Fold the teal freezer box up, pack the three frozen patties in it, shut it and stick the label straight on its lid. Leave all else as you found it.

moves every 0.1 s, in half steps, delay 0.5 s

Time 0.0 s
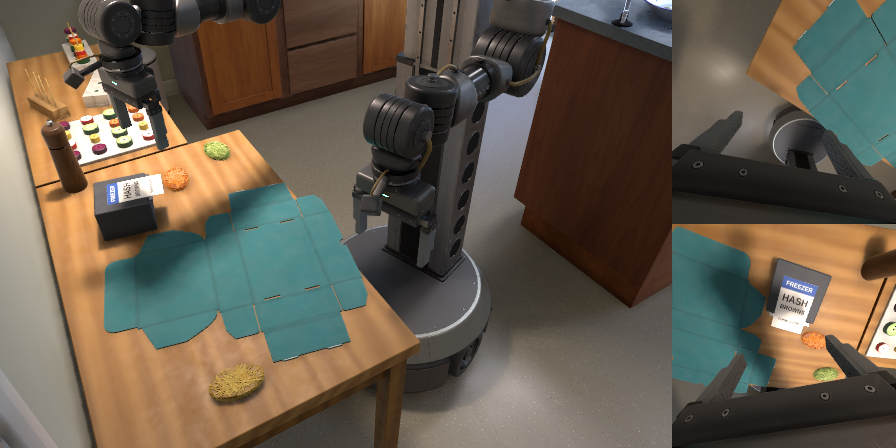C541 R406627469500600500424500565110e454582530 L518642407500600500424500565110e569592465

hold
B500500503
B498500513
B497500526
L504500501 B495500540
R505498496 B494500551
B493500561
L502500499 B492499570
B491499576
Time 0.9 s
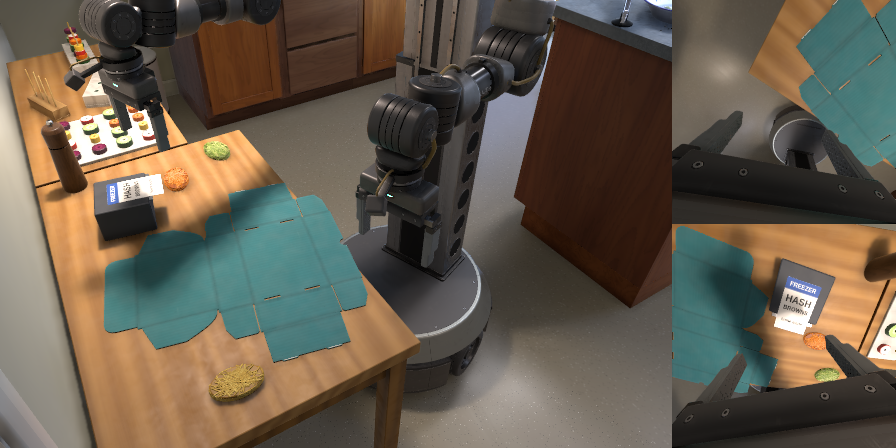C541 R408627465500600500422500562110e455582527 L523642407500600500422500562110e572592467

B490499580
L503498501 B490499579
B490499579
B491499575
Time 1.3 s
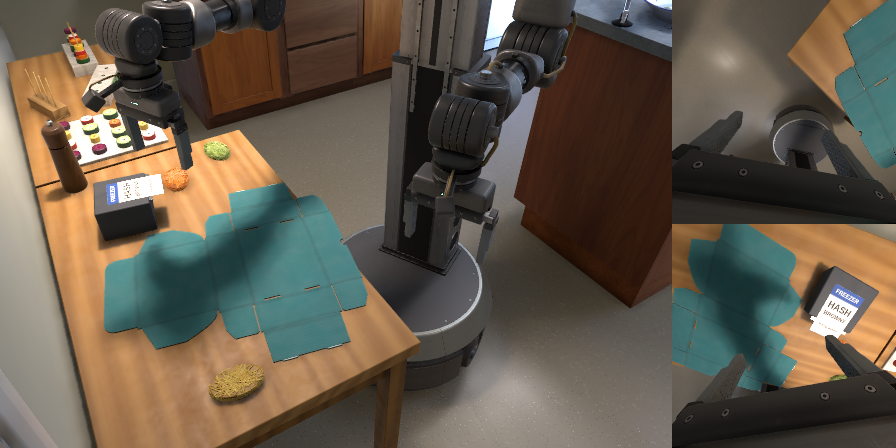C541 R424627446500600500413500549110e459582515 L547643407500600500413500549110e585592475

R500500500 B492499569
B493499562
L497500499 B494500552
R498500501 B495500542
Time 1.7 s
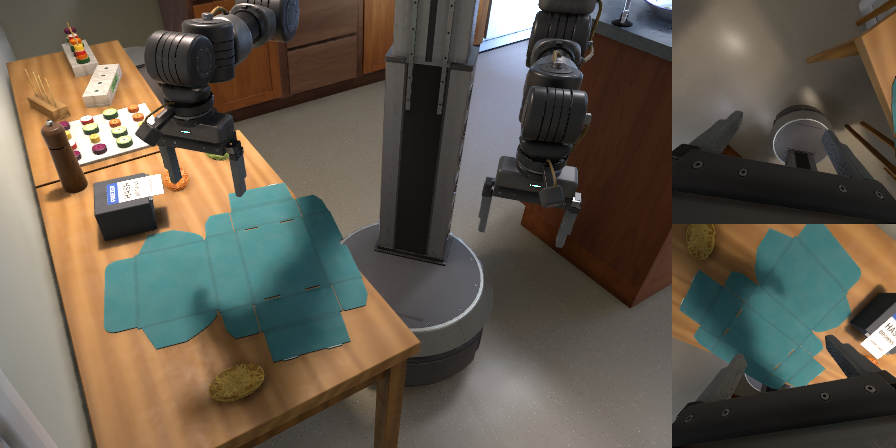C541 R451627424500600500404500527110e469582499 L579642415500600500404500527110e600592490

R496500501 B496500529
L497500499 B498500516
R494500502 L496500499 B502500508
B510500510
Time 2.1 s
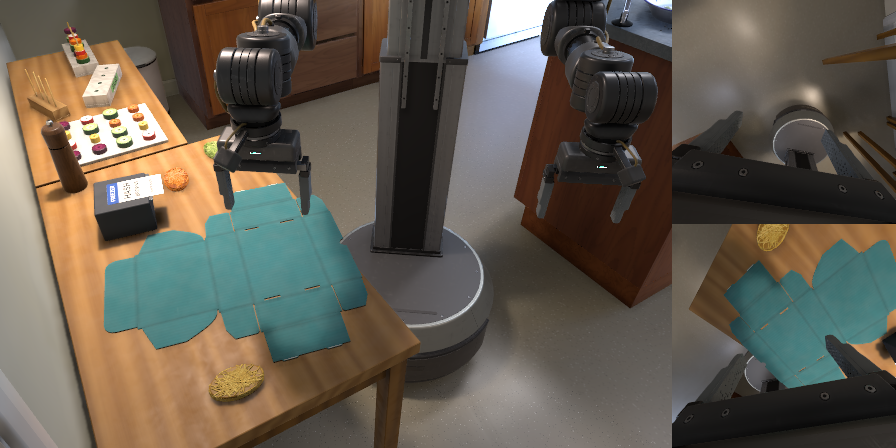C541 R475627411500600500400500509110e479582489 L602643426500600500400500509110e610592503

B520500519
R504504494 B531501532
R506504492 L504504494 B542501543
B551502552
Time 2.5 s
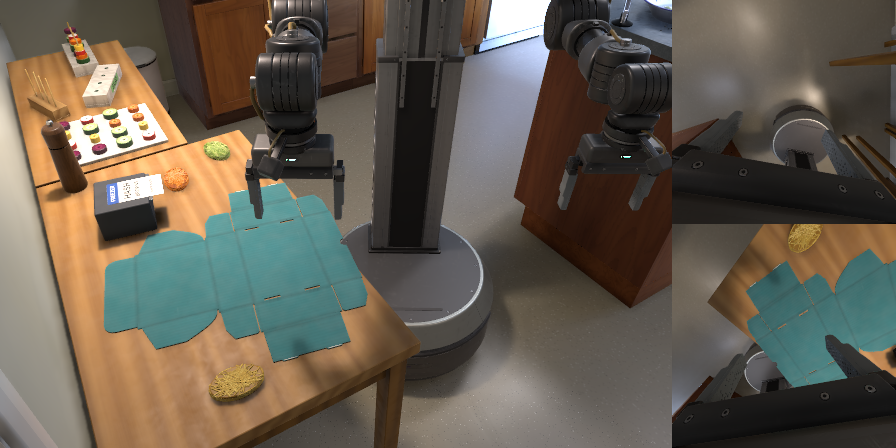C541 R483627409500600500400500503110e482582486 L609642430500600500400500503110e612592507

R503502495 B558503557
B563504564
L501500502 B568504567
R504500499 B571504570
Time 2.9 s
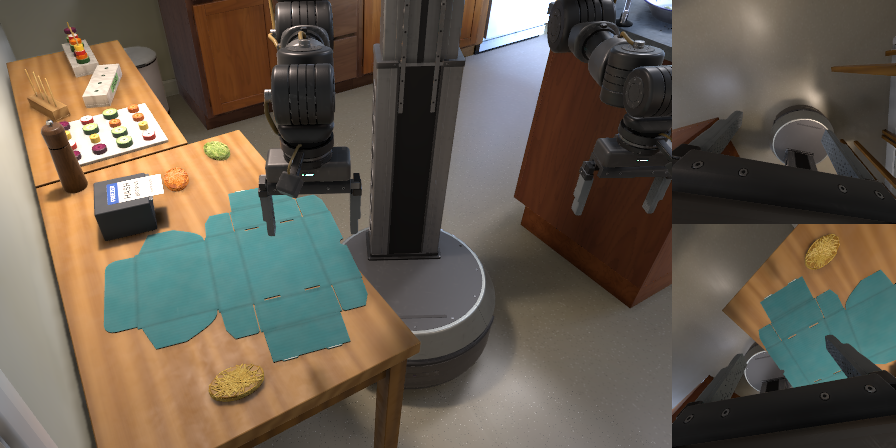C541 R494627392500600500400500495110e487582469 L618642424500600500400500495110e615592501

B571505570
L504502499 B569505569
B565504564
B560503557
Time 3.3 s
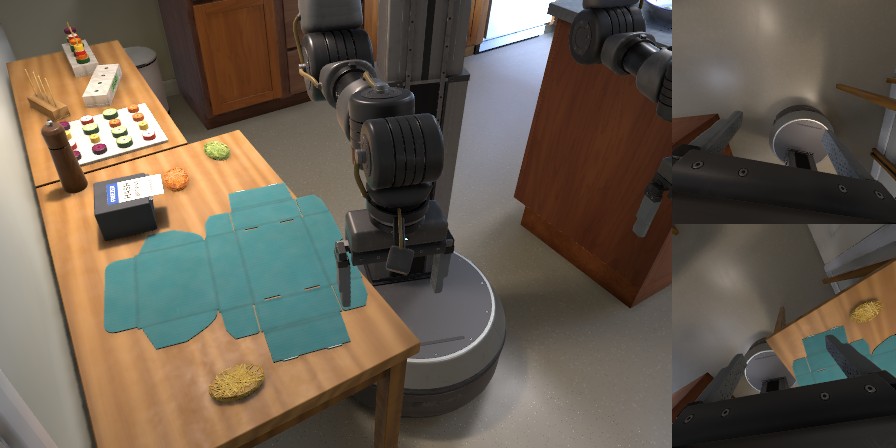C541 R523627359500600500403500477110e503582434 L640642413500600500403500478110e623592488

R496496506 B554503553
B547503546
L498498501 B537502536
L498498501 B526501524
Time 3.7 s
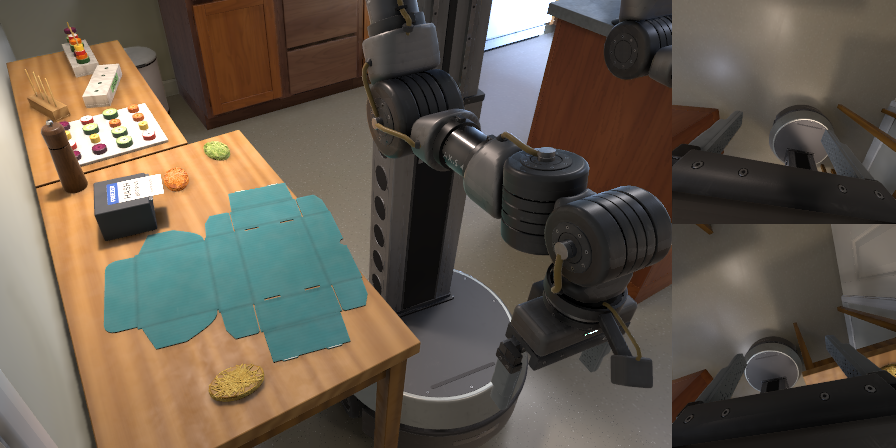C541 R564628329500600500409500459110e529582398 L667643404500600500409500459110e635592476

R495496504 B516501514
R491494505 L494496502
L494496502 B500501497
B498501490
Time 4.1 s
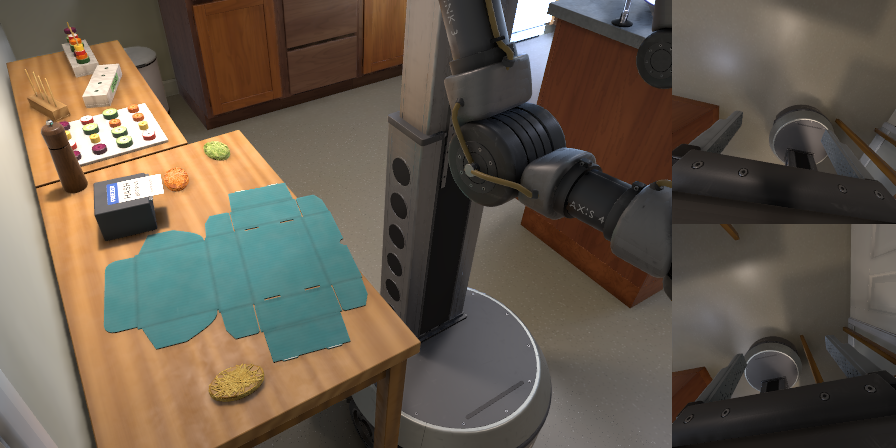C541 R594628313500600500416500446110e550582377 L686643402500600500416500446110e645592469

B498501483
B498501477
R499502498 B498501470
L499500498 B498501464
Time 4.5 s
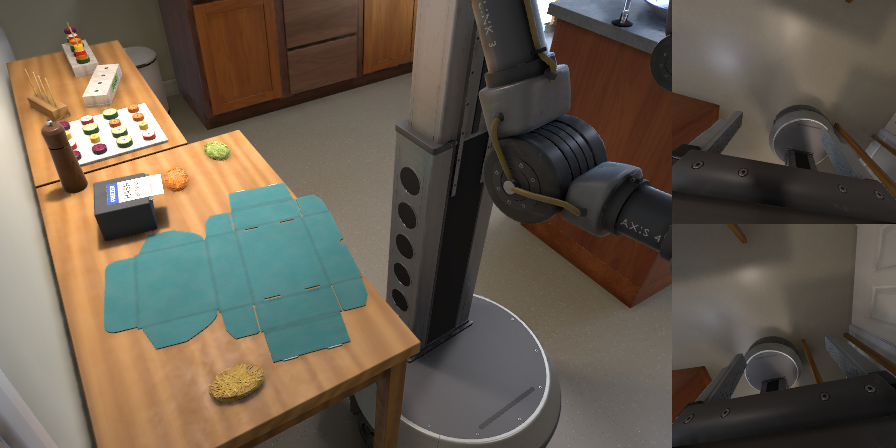C541 R599627311500600500417500445110e554582373 L689643401500600500417500445110e647592467

B497501458
B496501453
R498500501 B496501448
L498500501 B496501443
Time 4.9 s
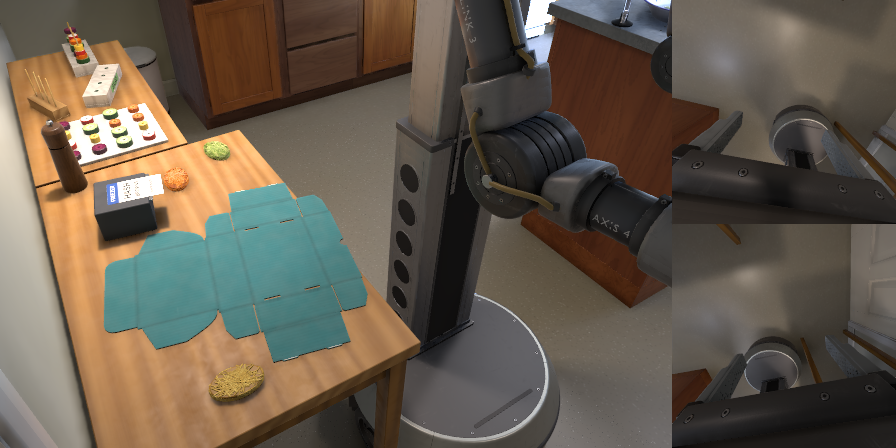C541 R589627310500600500413500450110e548582376 L685643395500600500413500450110e647592463

R498500501 B496501437
B495501433
L497498499 B495501429
B495501426
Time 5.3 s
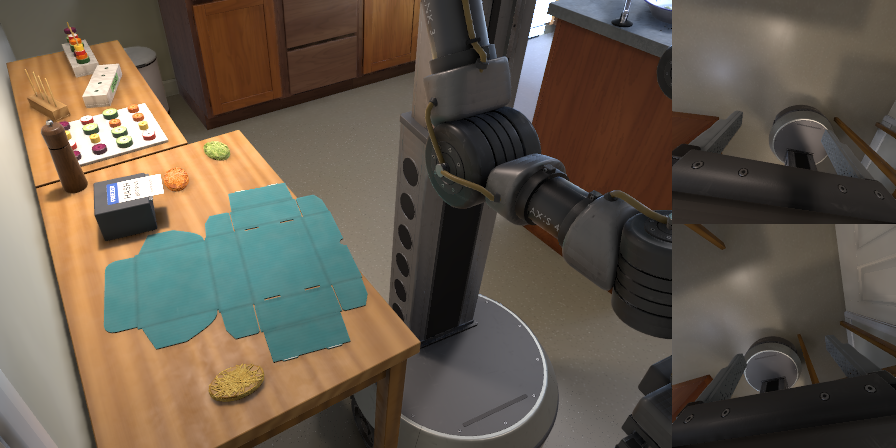C541 R567627311500600500407500462110e536582381 L674642382500600500407500462110e646592454

B495501421
B495501419
B494501417
B494501415
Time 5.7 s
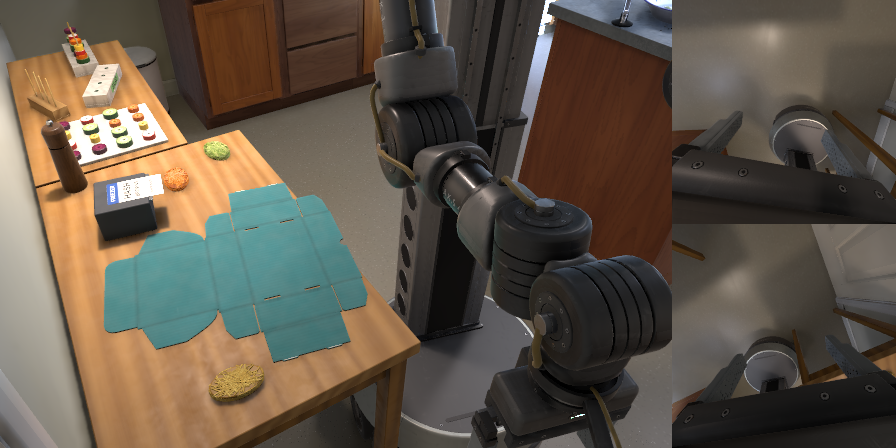C541 R537627316500600500402500481110e520582391 L656643365500600500402500481110e642592442

R499498503 B494501413
R499498503 B495501413
B494502410
B494502411
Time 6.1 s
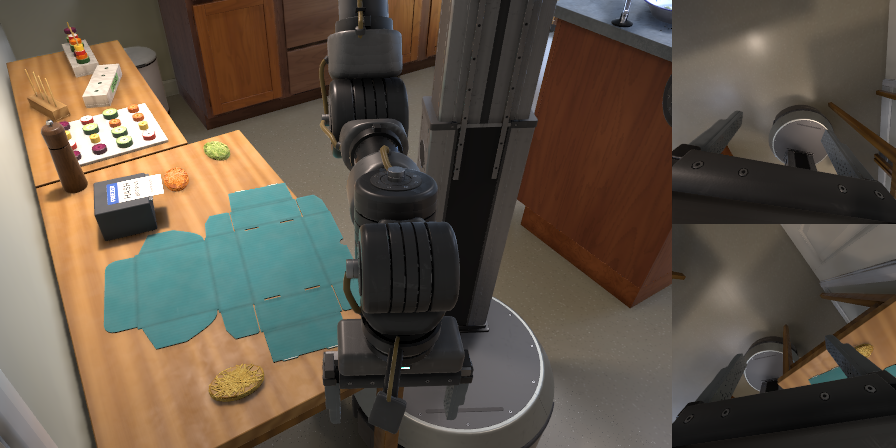C541 R503627330500600500400500504110e504582408 L630643350500600500400500504110e634592428

B494502411
B495502414
B495502415
B494502414
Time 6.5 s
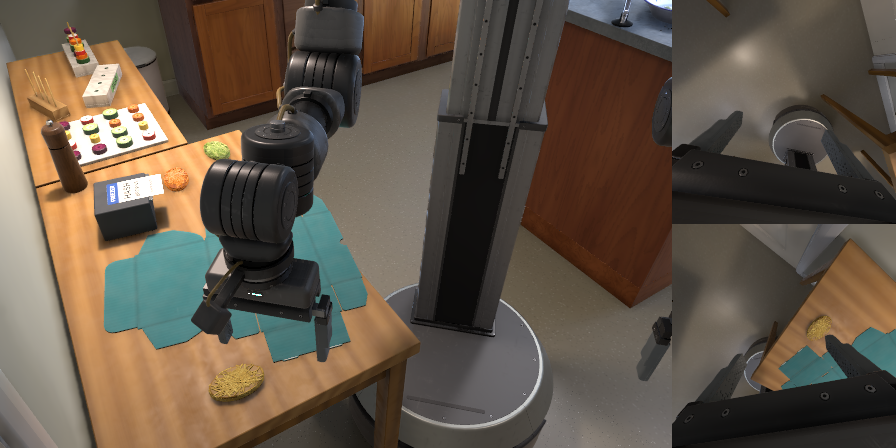C541 R471627355500600500404500529110e491582429 L598642342500600500404500529110e622592416

B494502416
B495502419
B496502423
B496502427
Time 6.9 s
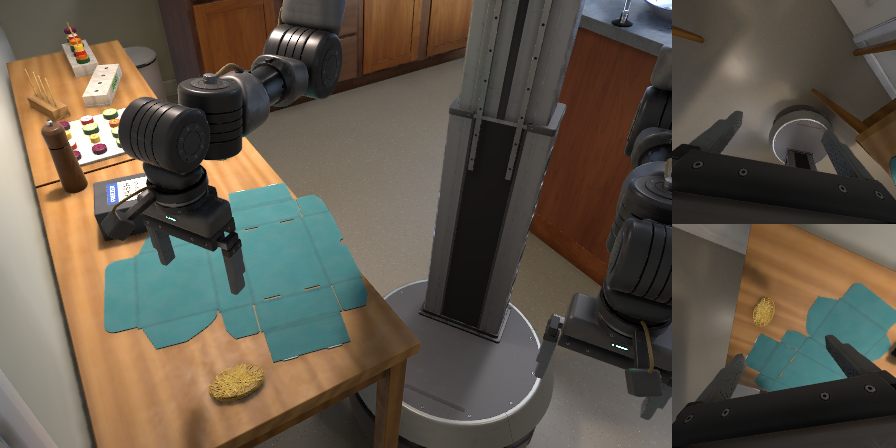C541 R446627386500600500415500552110e484582453 L566642342500600500415500552110e608592407

R501500497 B496502430
B496502435
B497502439
L502500499 B497502443
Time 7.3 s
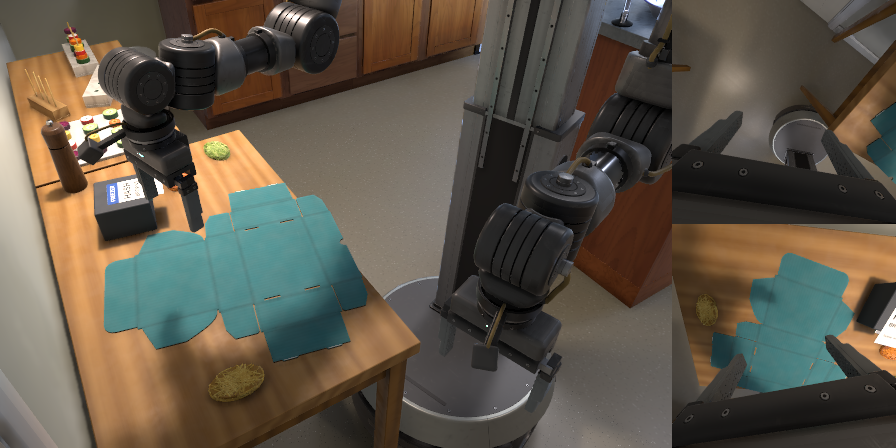C541 R430627421500600500430500571110e483582476 L537642349500600500430500571110e593592403

B498502449
R499500498 B498502455
L502500499 B498502459
B498502465
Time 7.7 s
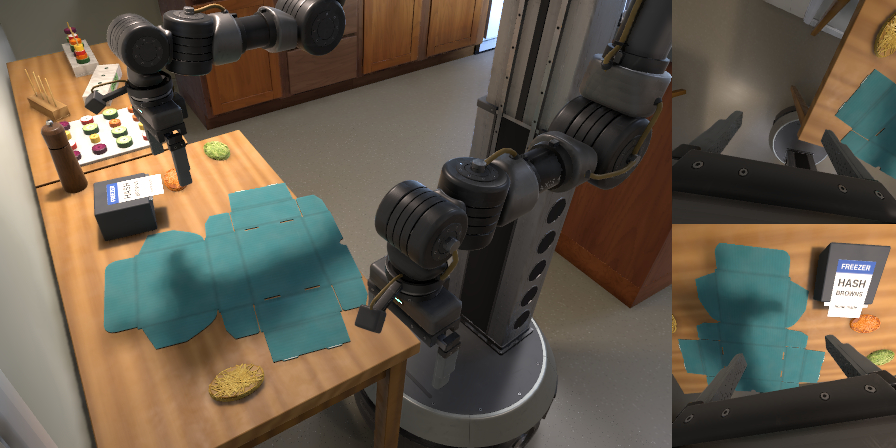C541 R424627450500600500445500583110e487582495 L515642360500600500445500583110e580592402

B499502471
R502500499 L502500499 B499502479
B500502484
R501500496 L501500497 B500502491
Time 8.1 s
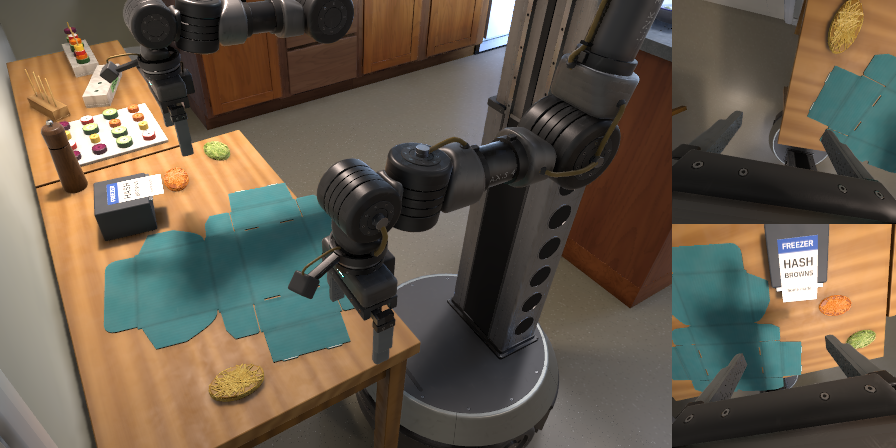C541 R423627471500600500456500590110e491582507 L501643369500600500456500590110e571592402

hold
hold
hold
R500502500 L500502500 B500500500
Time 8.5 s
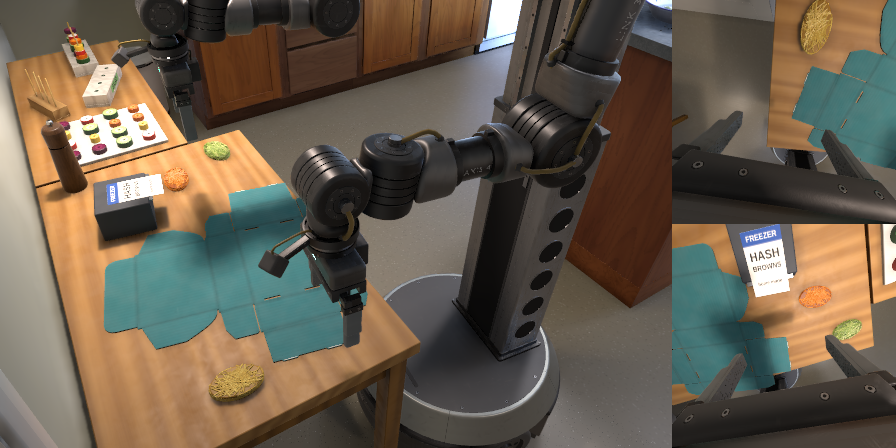C541 R424627481500600500462500593110e494582513 L495642375500600500462500593110e567592403

R500514500e500514500 L500514500e500514500
R500532500e500532500 L500532500e500532500
R500548500e500546500 L500548500e500546500
R500558500e502548499 L500558500e500548500
R500556500e502546499 L500554500e500546500
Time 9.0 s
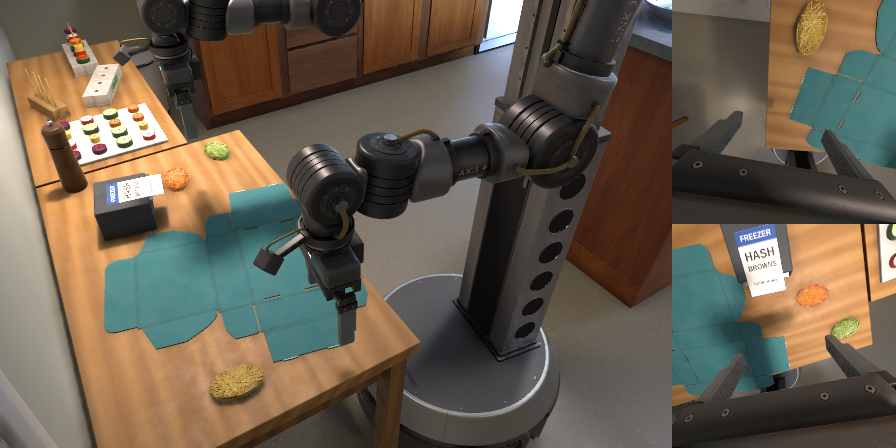C541 R424627482500600500463500593110e494582513 L494642375500600500463500593110e566592403

R501550502e501546502 L501550502e500546500
R500542500e500546500 L500542500e500546500
R500542500e500546500 L500544500e500546500
R500540500e500546500 L500540500e500546500
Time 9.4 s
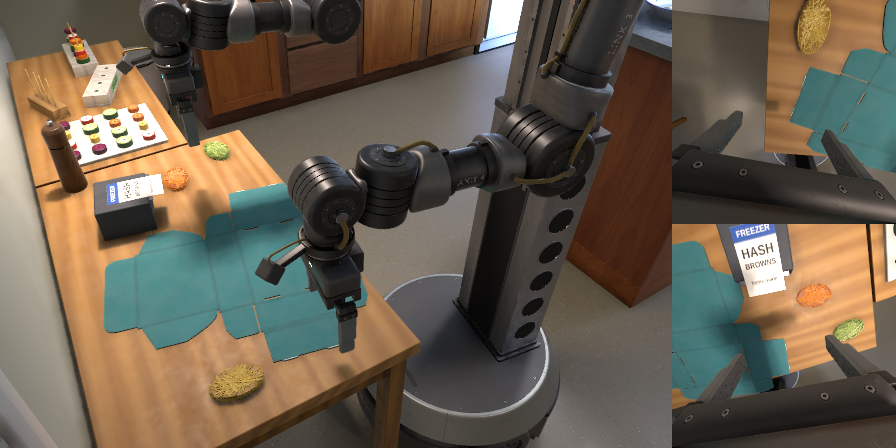C541 R424634482500600500463500593110e494589513 L494649375500600500463500593110e566599403

R500528500e498542501 L500528500e500542500
L500512500
R500502500
hold
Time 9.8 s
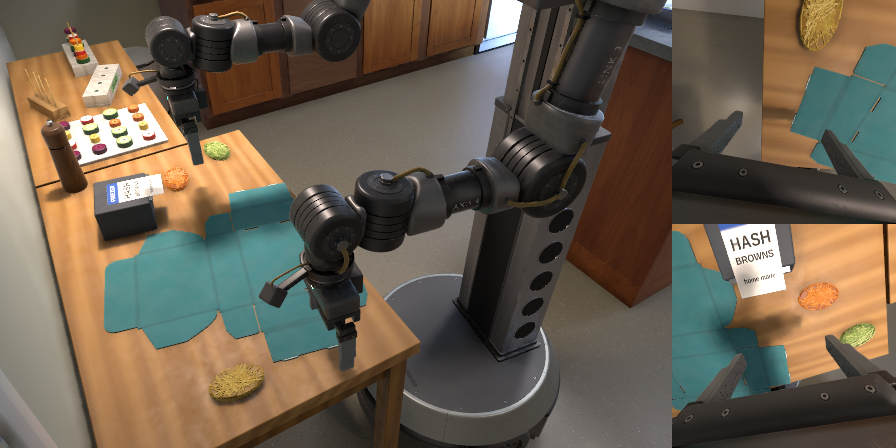C541 R424644482500600500463500593110e494598513 L494659375500600500463500593110e566608403

hold
hold
R516504497499484504500 L494498508495502504500
R531508492497470509500 L487496519492506507500
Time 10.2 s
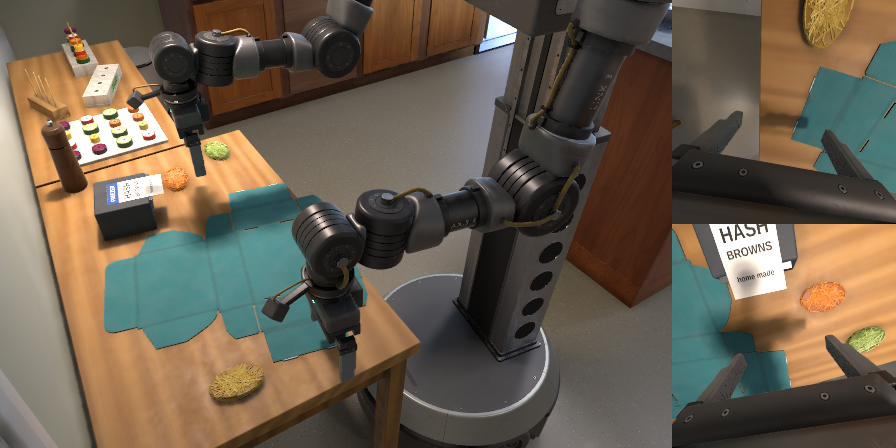C541 R424649482500600500463500593110e494604513 L494664375500600500463500593110e566613403

R554512486496462512500 L482494534488508508500
R567512480498460513500 L476494542488508508500
R574516475500460513500 L472498548490508508500
R573518473499460511486 L469500551492510507500
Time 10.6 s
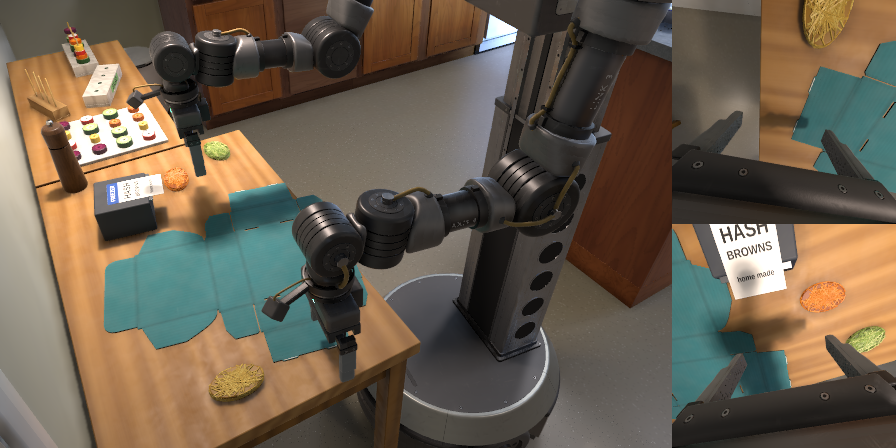C541 R424649482500600500462500593110e495604514 L494664375500600500463500593110e567613403

R571516472501460508500 L470500548492508507500
R572514469501460508500 L470498550492508507500
R571514467503460508500 L472498548494508508500
R573514467503460508500 L470498550496510508494
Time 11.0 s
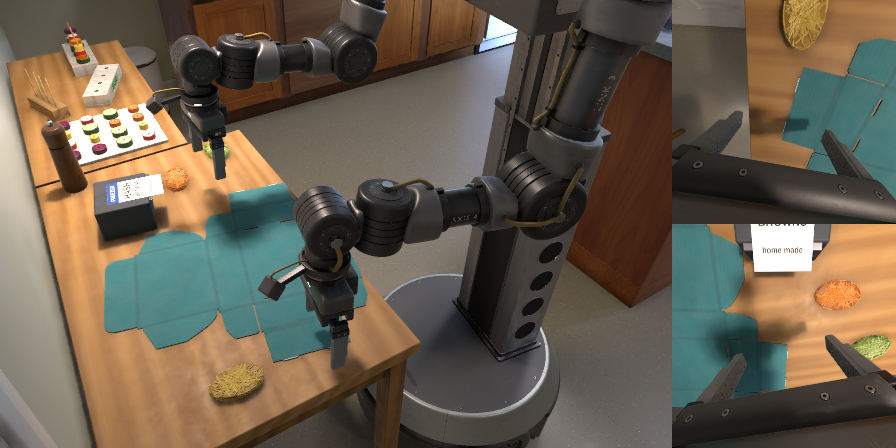C541 R434651479492600497440497580110e508610517 L490663382495600492467506594110e569613401

R571514466504460505500 L470498550497508505500
R570514464503462503500 L469498551497508505500
R570514464505462503500 L469498551500508506500
R568514464507460502500 L470498548500510506500
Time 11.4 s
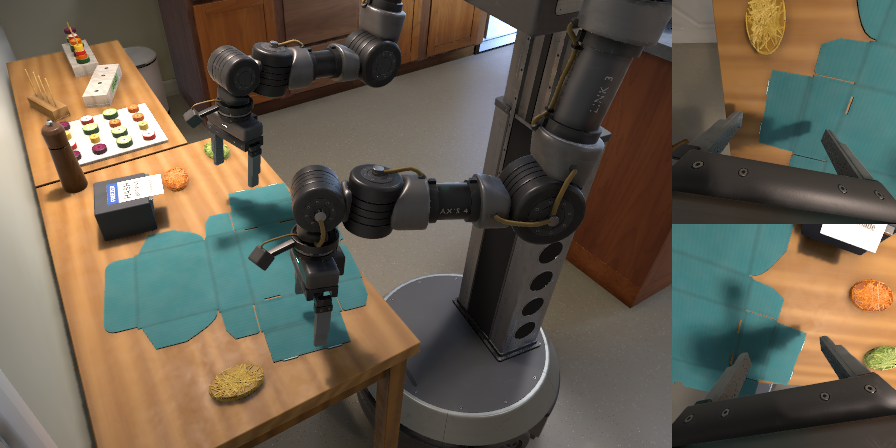C541 R448654473487599495421492561096e519613522 L484663391490599487472510596110e567613398

R571514466508460499500 L470498550502510506500
R570514464507460496500 L470500550501508504500
R568518464504462494500 L470504548503508503500
R565526468506460494500 L471512546506508504500
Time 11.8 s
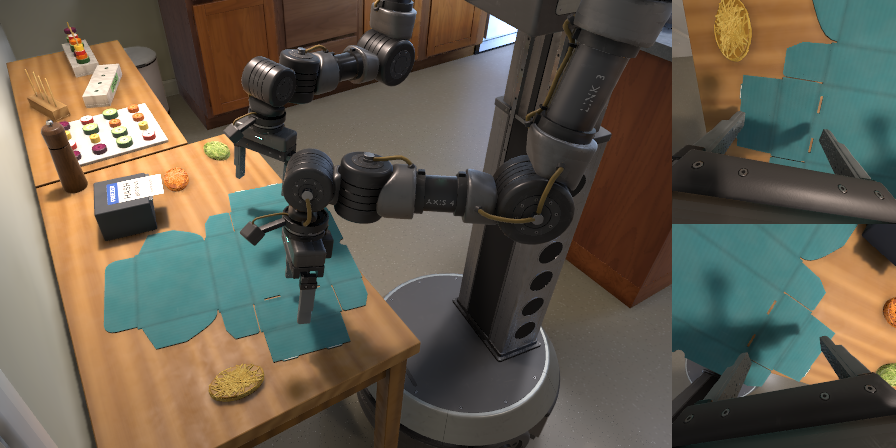C541 R462657467484599494408488538096e524614526 L478662401485598485477511597104e563612398

R560538471506460494500 L475524540508508504500
R551548475506460494500 L480534534508508504500
R532550483506460492500 L485536524506508504500
R516544492506464492500 L491532511506508504500
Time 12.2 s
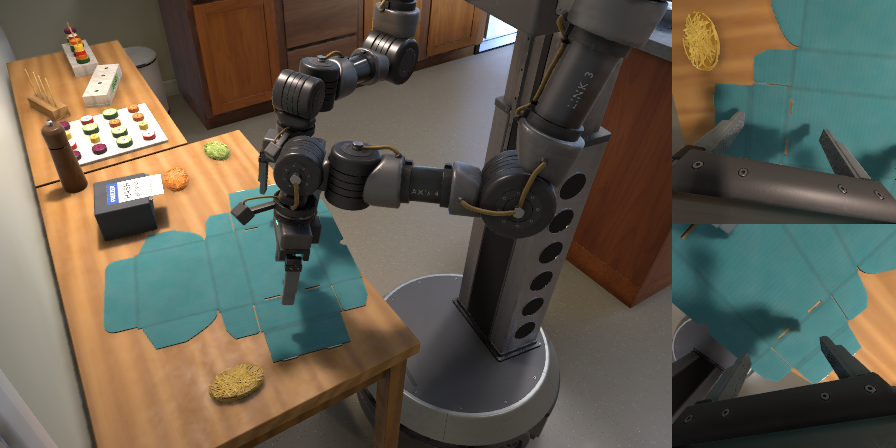C541 R476659460486599495401487511096e527615526 L472662410481597487483510598104e558611402

R505534496504476494500 L497532503
R502528499 L501532502503502501500
R498516501 L503524501
L500518500500500500500
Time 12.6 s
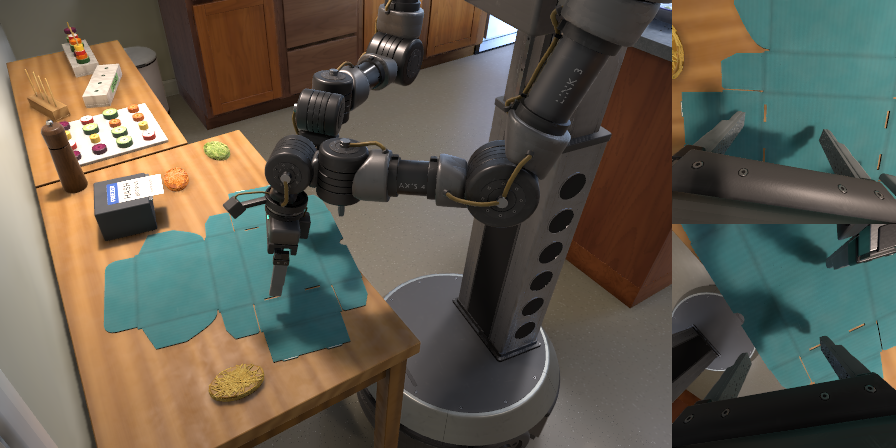C541 R487667454492600496402491484096e528615524 L467667418478597492488505599104e556611407

hold
R498504501499500498500
hold
hold
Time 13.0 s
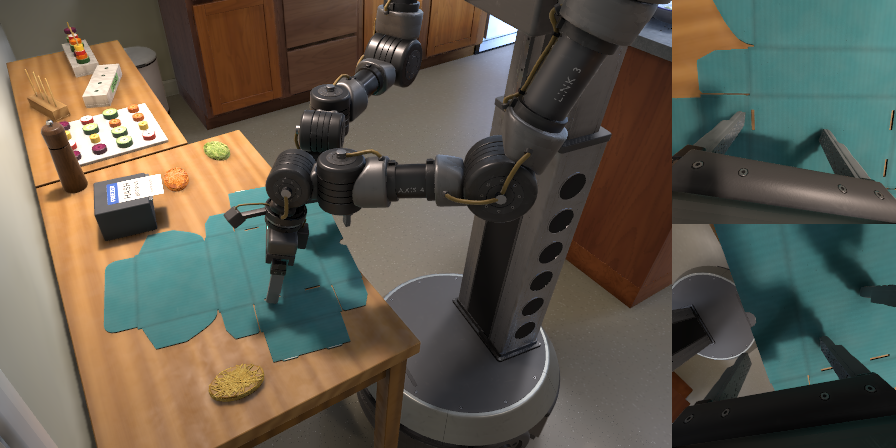C541 R488673454495600498405495470096e526614522 L467672419476597496491502600103e556611409

R482502496 L502522499
R468500492 L502528499
R461502490
R470500491 L502530499
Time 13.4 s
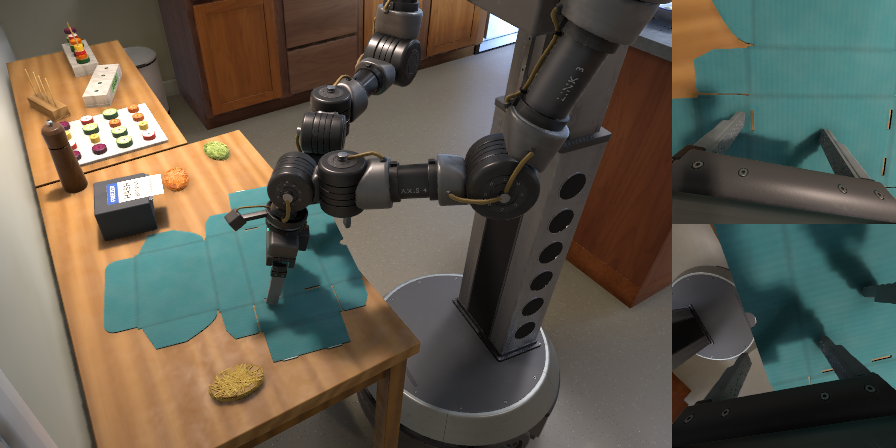C541 R488674454495600497405494469096e527614523 L467672419475597497491500600103e556611410

R479498494
R481492494
R483484493
R485476492
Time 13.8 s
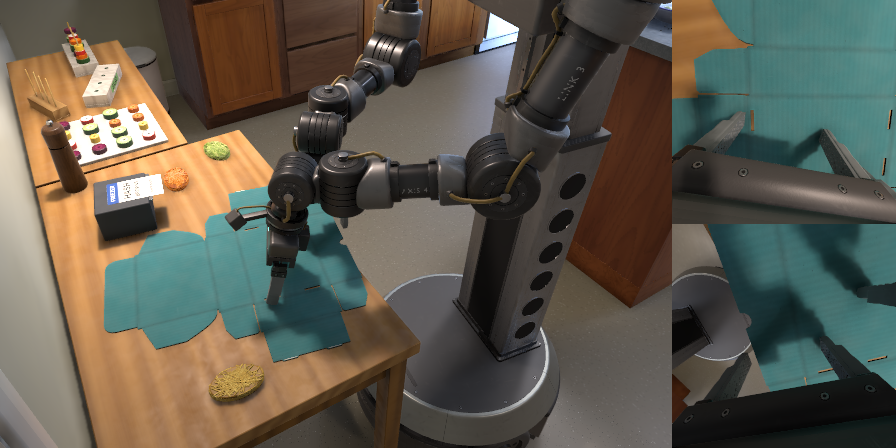C541 R485673453495600497405494470096e524614520 L467672419475597498491500600103e556611410

R482468491
R482466491
R482476491
R487488492
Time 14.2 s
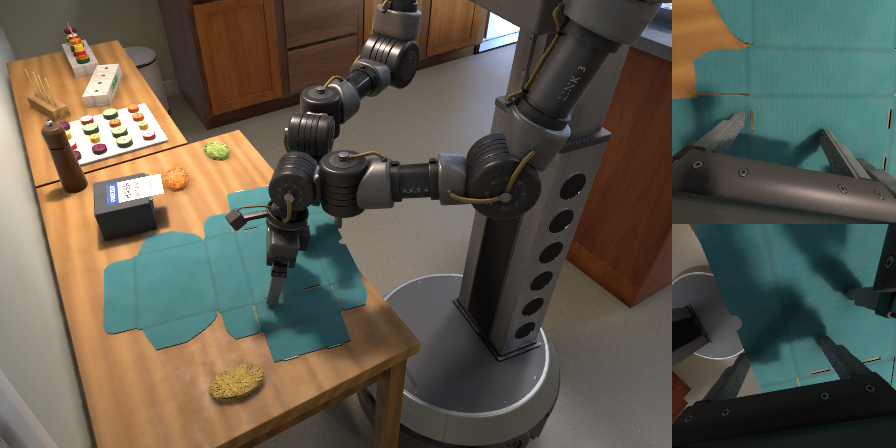C541 R484673453496600498405496469098e525614518 L466672419474597497490500600103e556611410

hold
hold
hold
R508522499
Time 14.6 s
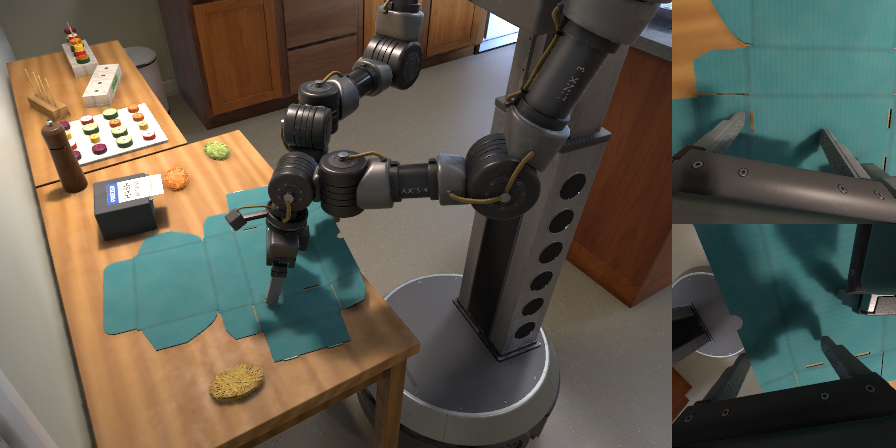C541 R482668452496600498405496469097e526614516 L466672419474597497490500600103e556611410

R523544505
R513540502
R489518498
R478496492
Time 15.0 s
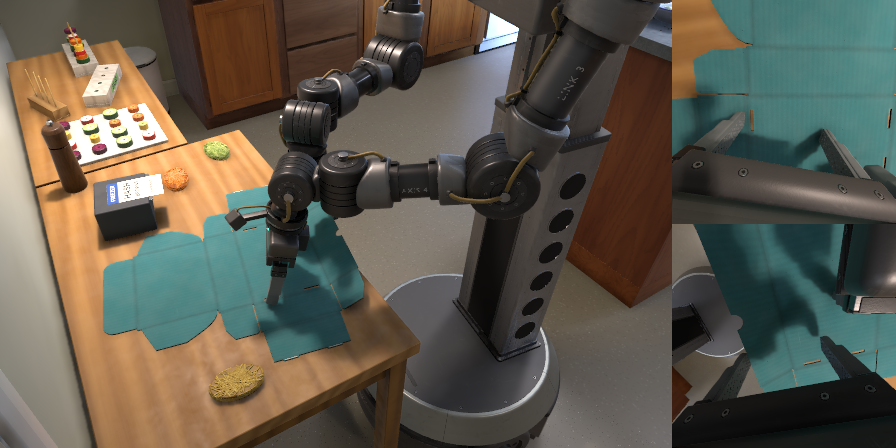C541 R482667452496600498405496469097e526613516 L466672419474597497490500600103e556611410

R483486493500500500500
R483472493498500507500
R477460489494500513500
R469452483489500516500
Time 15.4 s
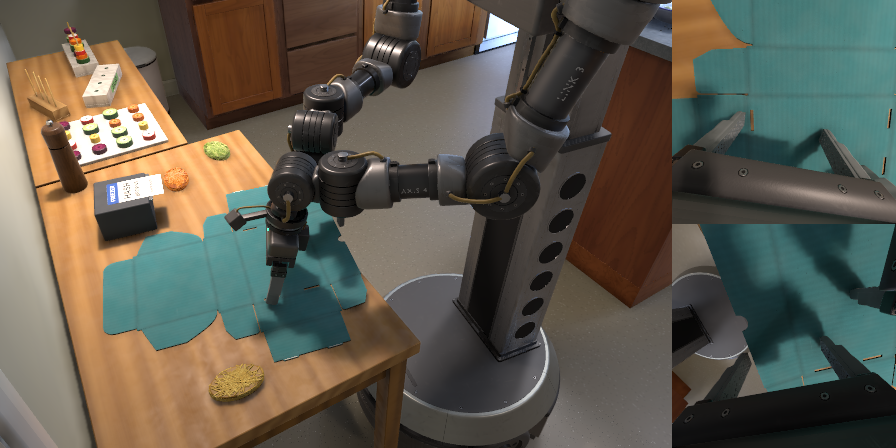C541 R485673453495600497405495469096e525614520 L466672419475597497490500600103e556611410

R463450477484502520500
R456456475482502521500
R454466475482502521472
R459480484482504521500
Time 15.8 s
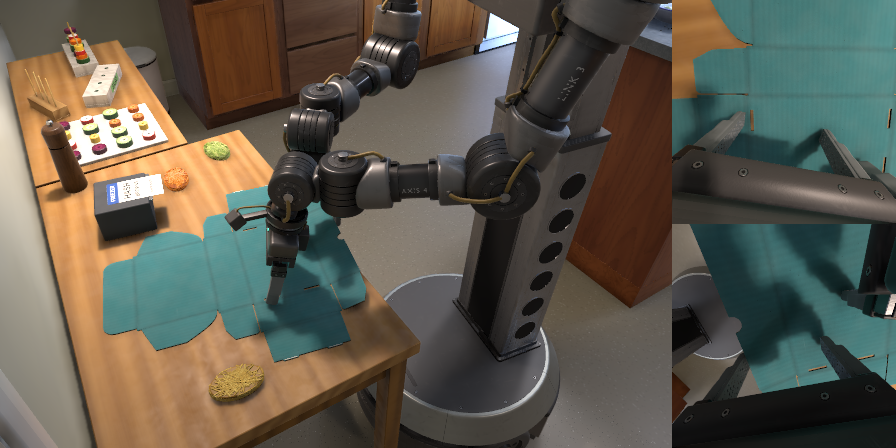C541 R483670452493600497405492469097e524614520 L466672419474597497490500600103e556611410

R472496491481504519460
R482516498485502511460
R484528497489502504460
R482534496
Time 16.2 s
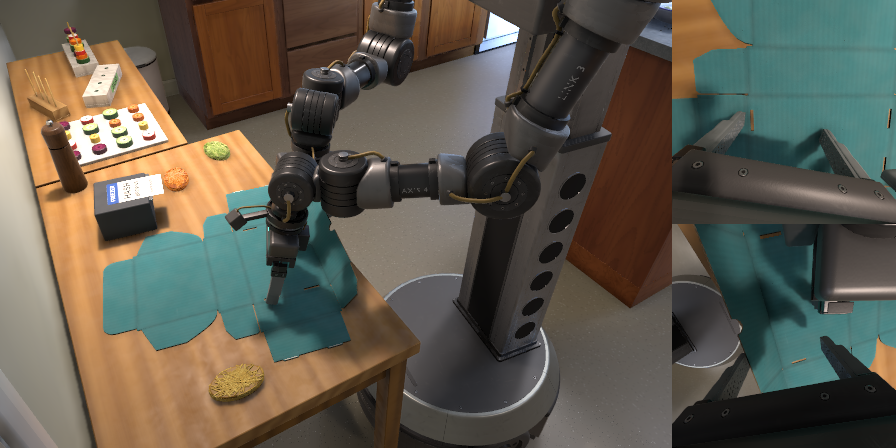C541 R477661449481597488407478470097e519614524 L466672419474597497490500600103e556611410

R477534493
R482524496
hold
hold
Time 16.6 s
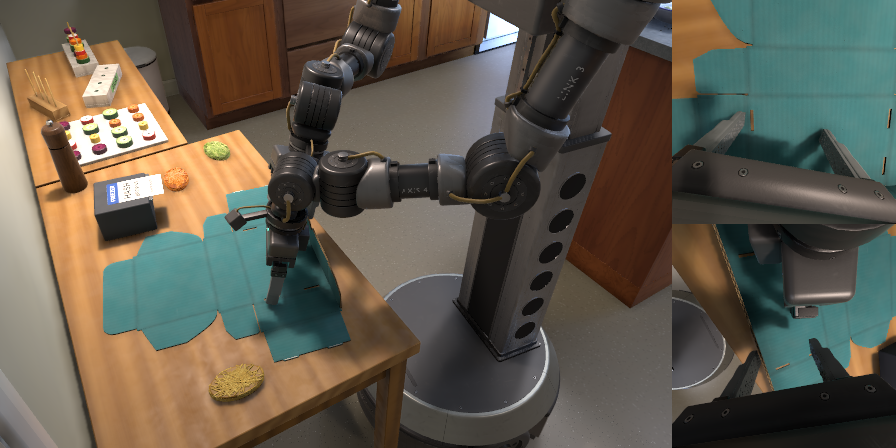C541 R474660448472593478409467474054e511612533 L466672419474597497490500600103e556611410

hold
hold
hold
hold
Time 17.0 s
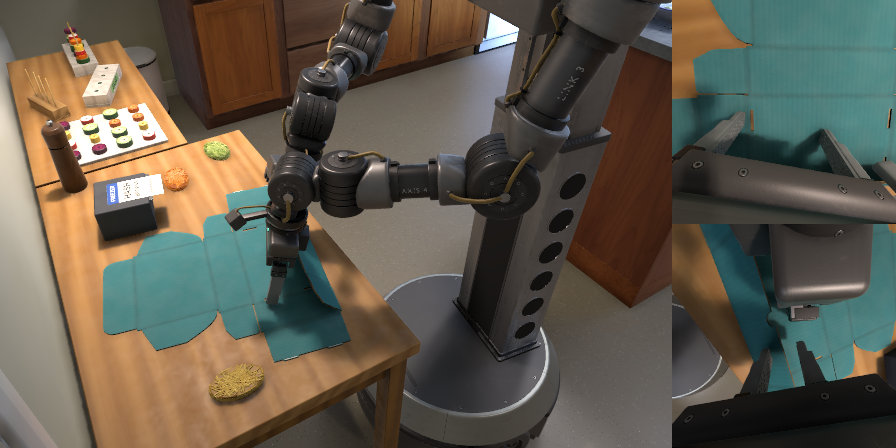C541 R471664446471593477409466476035e509611532 L466672419474597497490500600103e556611410

hold
hold
hold
hold
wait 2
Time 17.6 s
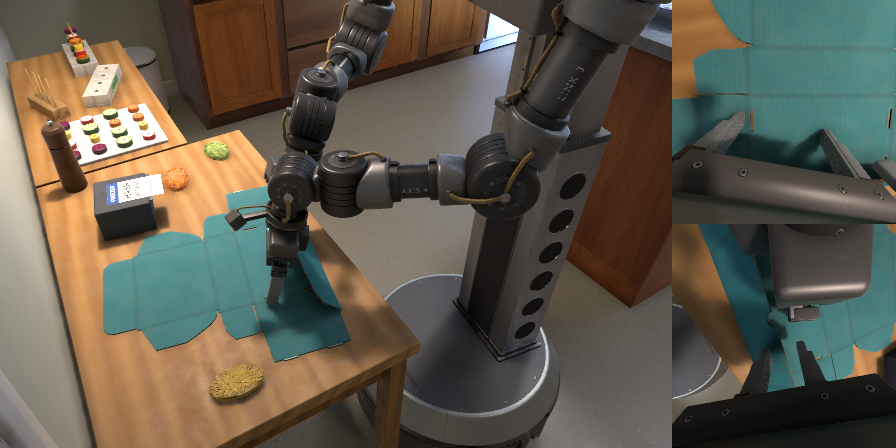C541 R471664446471593477409466476035e509611533 L466672419474597497490500600103e556611410

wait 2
R504494507504498499500
R513474514507498496465
R523452530509500495500
R531442547507500496500
R532454569508500497500
R531476587509500497500
R529492598509500497500
R526504597509500495500
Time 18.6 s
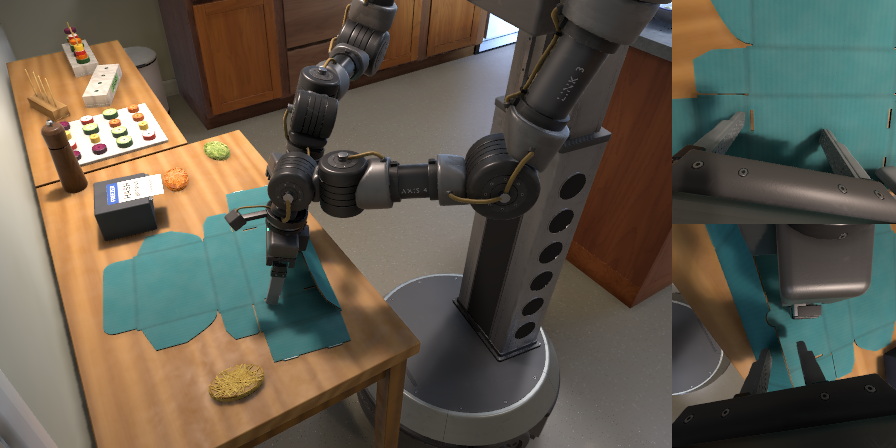C541 R473661448473594479409468474032e515613532 L466672419475597497490500600103e556611410

R521530582509500495500
R513554559509500495500
R505566534509500495500
R498556513507500496500
